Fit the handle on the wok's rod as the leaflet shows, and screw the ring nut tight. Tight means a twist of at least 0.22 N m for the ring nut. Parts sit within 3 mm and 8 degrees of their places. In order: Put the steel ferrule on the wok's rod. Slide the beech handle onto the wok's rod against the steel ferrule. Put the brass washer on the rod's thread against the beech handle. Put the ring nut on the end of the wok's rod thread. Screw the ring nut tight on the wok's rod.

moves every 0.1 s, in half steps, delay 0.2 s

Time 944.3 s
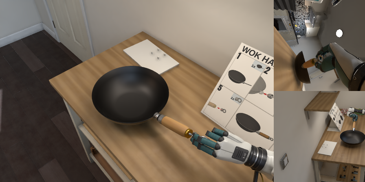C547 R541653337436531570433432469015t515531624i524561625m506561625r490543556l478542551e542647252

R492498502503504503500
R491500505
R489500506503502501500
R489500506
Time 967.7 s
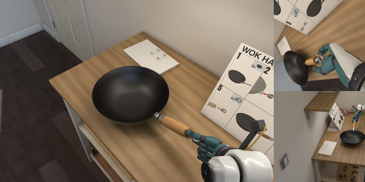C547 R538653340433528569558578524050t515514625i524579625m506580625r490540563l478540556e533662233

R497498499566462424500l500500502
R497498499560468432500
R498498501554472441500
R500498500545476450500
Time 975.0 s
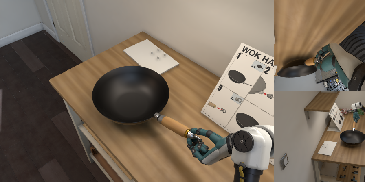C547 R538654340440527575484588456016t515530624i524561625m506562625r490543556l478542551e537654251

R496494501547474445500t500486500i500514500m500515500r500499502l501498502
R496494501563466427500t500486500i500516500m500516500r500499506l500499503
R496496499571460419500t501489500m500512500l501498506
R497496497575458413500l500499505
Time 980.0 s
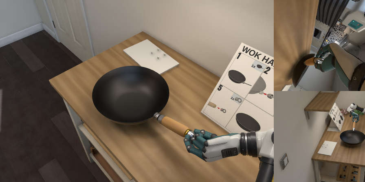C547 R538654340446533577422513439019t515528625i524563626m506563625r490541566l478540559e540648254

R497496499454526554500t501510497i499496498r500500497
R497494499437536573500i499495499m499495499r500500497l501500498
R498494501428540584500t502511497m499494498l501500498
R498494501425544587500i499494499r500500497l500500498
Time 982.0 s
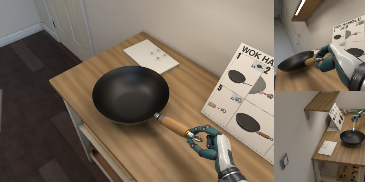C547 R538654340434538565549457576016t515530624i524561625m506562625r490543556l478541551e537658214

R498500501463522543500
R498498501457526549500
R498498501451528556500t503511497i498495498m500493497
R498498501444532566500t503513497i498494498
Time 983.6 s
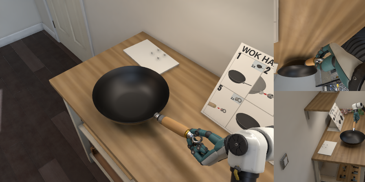C547 R538654340440527575487589457016t514530624i524561625m506562625r490543556l478541551e537655249

hold
R497496499503498495500t502510497
R496496499507496489500t501504499i500498499m500497499
R496496499520490477500t500499500i500501500m500501500
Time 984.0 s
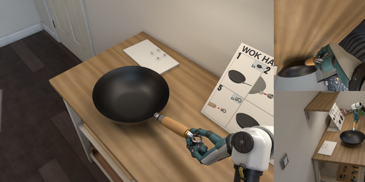C547 R538654340441527576482587455016t515530624i524561625m506562625r490543556l478541551e537654250

R496494499532482462500t500497500i500503500m500503500
R497494499551472442500t499496500i500505500m500505500
R496494501562464425500t499488500i500514500m500513500r500498502l500499502
R497494499571460414500t500487500i500518499m500515500r500498506l500499503
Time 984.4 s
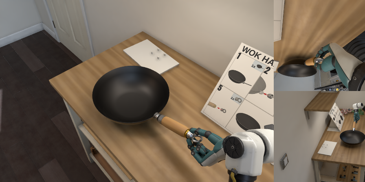C547 R538654340439526575501595468021t515528624i524564626m506563625r490543556l478541551e536656248

R496494499573458414500i500513500m501512500r500500505l501497504
R497496499573458414500i500505500r500499503l501499505
R497498499573458414500r500500502l500500503
R497498499575460413500r500500502l500500503
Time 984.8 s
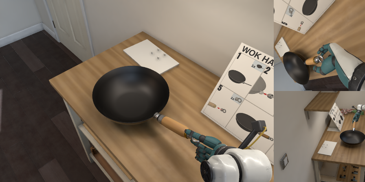C547 R537654340434527570554582518049t515515624i524580625m506578625r490541561l479539555e533662237

R497498499574460415500r500500502
R497498499565464422500r500500502l500500502
R498498501560468430500r500500502l501500502
R498498501553472441500r500500502
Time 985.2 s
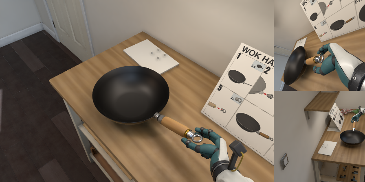C547 R537654339432532566574532560050t515514624i524580625m507579625r490541563l478539558e531665221

R498498501544476452500
R500498500535482459500
R498498501530484463500
R497498499531484465500r500500501
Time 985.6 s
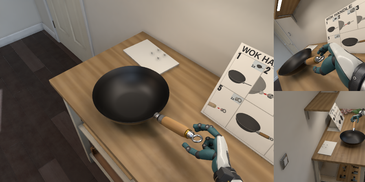C547 R537654339434537565560475576050t515514624i524580625m507579625r490541565l479539560e533663214

R497496499529482466500
R499496498529484466500
R498496501528484464500
R496496501529484466500
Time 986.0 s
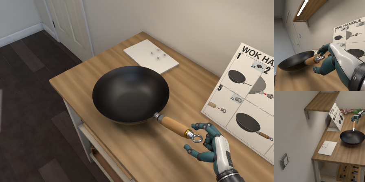C547 R538655339435539566543448573050t515514624i524580625m507579625r490541566l479539560e537658213

R496494501529482466500
R496494499532480462500
R497494499541476451500
R496496499550472440500
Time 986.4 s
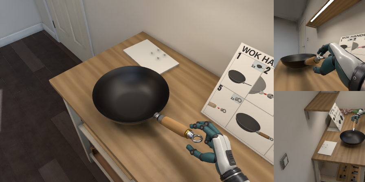C547 R538655339437541567525429566050t515514624i524580625m507579625r490541566l479539560e541655215

R498496501560466430500
R498498501565462420500
R496496501571458414500
R494496500571458412500
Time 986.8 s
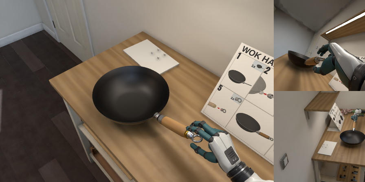C547 R538654340441542569478409536050t515514624i524580625m507579625r490541566l479539560e541655225

R493494498565462422500
R495496497551470437500
R495496497533480458500
R497496497514490479500
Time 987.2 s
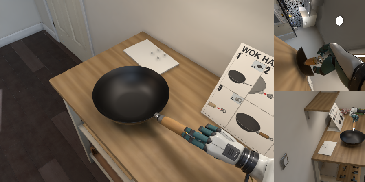C547 R538654340446540574430430486050t515514624i524580625m507579625r490541566l479539560e541652242

R497496499
hold
hold
hold
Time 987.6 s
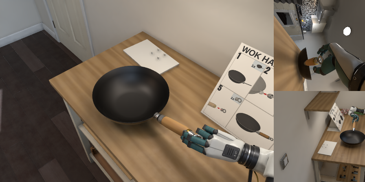C547 R538654340446539575423442475050t515514624i524580625m507579625r490541566l479539560e541651246

Rt500501500i500499500m500499500
Rt500512500i500488500m500489500
R497498499
Rt500511500i499487500m500488500
R497498499499500503500t500510500i499489500m500488500
Rt500509500i500494500m500495500
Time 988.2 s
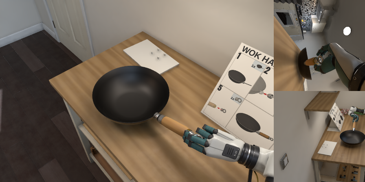C547 R538654340446540574423442475030t515524624i524569626m507570625r490541566l479539560e541651246

R497496499497502503500t500503500i500495500m500495500
R497496499495502504500t500502499i500498499m500498499
R496496499492504509500t501508497i499494498m499494498r500500498l500500498
R496496499485508518500t502515495i499492497m499492496r500500497l500500497
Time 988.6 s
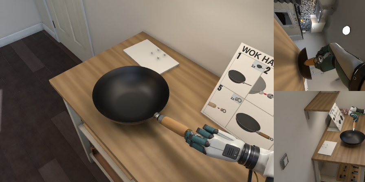C547 R538654340446539574423440476019t515529625i524562626m507564626r490541566l479539560e541651246

R497496499474516531500t502517495
R498496501456526552500t502517495i499493498m500491497r500500497l501500497
R500496500441536571500m500491497r500500497
R500496500431540581500l501501498
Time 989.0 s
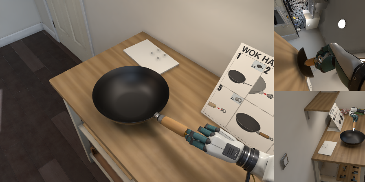C547 R538654340445541573432427490017t514530624i524560625m506563625r490541563l479539557e541652244

R500498500430540583500t504516495m500490496r500500497l500500498
R498498501433538578500
R498498501437536573500t505517495r500501497l500500498
R498498501446532561500
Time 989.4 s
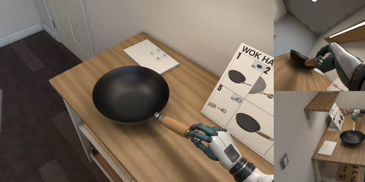C547 R538654340440542568481410539017t513530624i524560625m507563626r490540560l479540555e541655230

R498500501457526549500
R498500501466520538500t505517495r499501498l500501498
R498500501469518535500
R496498501469518535500
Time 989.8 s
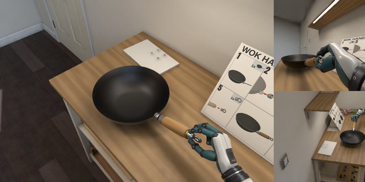C547 R538654340437540566523428566017t514529624i524560625m507563626r490541558l479540553e541655218

R496498499469518535500t504515496i498494498r500501499l500501499
R496496499469516535500t504517495i498493498
R496498501469516535500
R496498501469518535500
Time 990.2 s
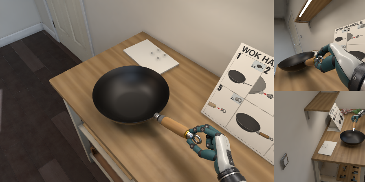C547 R538654340435539566545450574017t515529624i524560625m507563626r490542556l478541551e538658214

R498498501468518538500
R498498501462522544500
R498498501456524552500
R498500501451528558500t504512497i499496499m499492497
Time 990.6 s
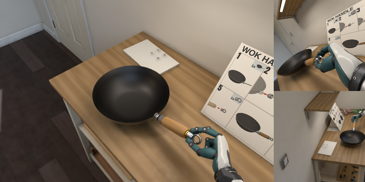C547 R538654340434536566563478575017t515529624i524560625m507563626r490543556l478541551e533663214

R497500499444532566500t504514496i499495498m499491496
R496498499436536577500t503513496
R496498499430538583500t503515496i499494498
R496498499428540584500t503516495i499493498
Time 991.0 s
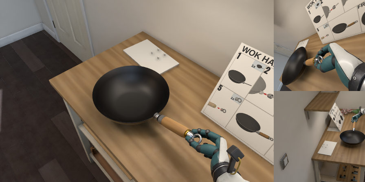C547 R538654340433532567574530560017t516529624i524560625m506562625r490543556l478541551e530665219

R496498499428540584500t503518495m499491497
R496498499430538583500
R496498499439532572500
R496498499453524555500
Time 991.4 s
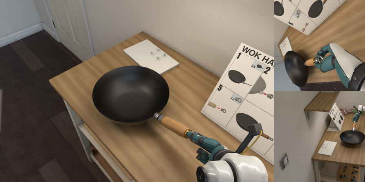C547 R538654340436527572552584515016t515530624i524560625m506561625r490543556l478541551e532664234

R496496499472514532500
hold
hold
hold
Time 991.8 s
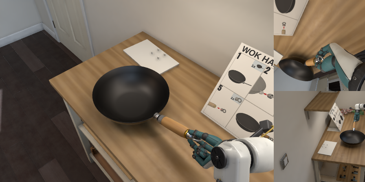C547 R538654340438527574523596485016t514530624i524559625m506562625r490543556l478541551e534659244

hold
Rt506517495i498493498
R496498499502498499500t503509498i499496499m500496498
R493498498505498496500t499500500i501500500m500499500
R495496497514494485500t500498500i500502500m500502500
R497494497526488471500t500496500i500505500m500505501
R499492496541476451500t501491500i500512500m500512501r500499502l500499501
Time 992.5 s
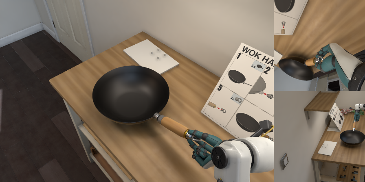C547 R538654340437526573523596485017t514529624i524560625m506561625r490543556l478541551e534659243

R500492494558466431500t501486500i499519500m500518500r500497503l501497503
R501490491568460417500t501490500i499514500m500512500r500498506l501498505
R501492491574458411500i499507500r500499504
R501492491576458410500m501500500r500500503
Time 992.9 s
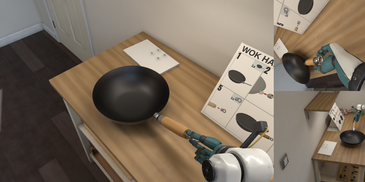C547 R538654339436526572544589507031t514523624i525568626m506569626r490542557l478541551e534662235

R502494493575460413500r500500502l500501503
R502494493567464420500r500500502l500500504
R503496495555470434500r500500502
R501496496544476448500r500500502
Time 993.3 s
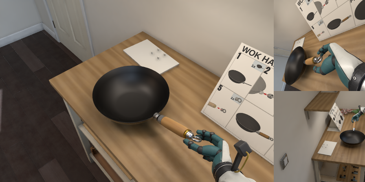C547 R538653337433532567574529561048t515515624i524578626m506578625r490540562l479539556e534662217

R501498497540478456500r500500502
R501496497537480459500r500500502
R501496497531484465500
R501496497526486469500
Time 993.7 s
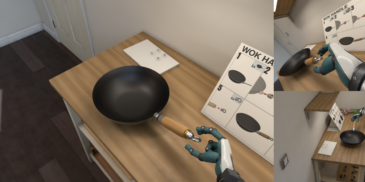C547 R539653336434536566563479575048t515515624i524578626m507578625r490540565l478539560e536659210

R499496498524486469500
R499494498524486469500
R497494499524486471500
R498494501524486471500
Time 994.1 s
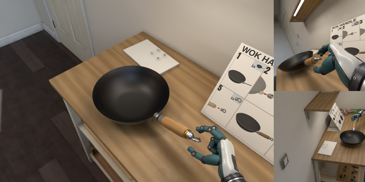C547 R540653336435538566548453574048t515515624i524578626m507578625r490540566l478539560e542653208

R498492501528482464500
R499490498531482461500
R497492499523486474500
R497494499511494488500
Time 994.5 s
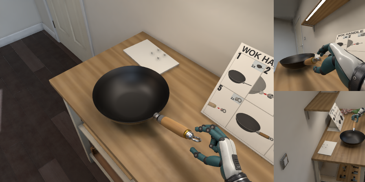C547 R540653336437541567529433568048t515515624i524578626m507578625r490540566l478539560e545649211

hold
hold
Rt500501500i500498500m500498500
Rt500512500i500488500m500488500
